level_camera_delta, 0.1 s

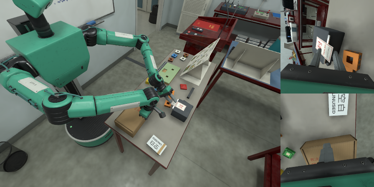R 61 685 362, 0 100 0, -56 0 -83, 0. L 263 741 521, 68 56 -48, -46 83 32, 34. Base. Camera 826, 2 78 62, 100 -3 0

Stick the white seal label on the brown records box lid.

R500500500 L500500500500500500466 B500500500
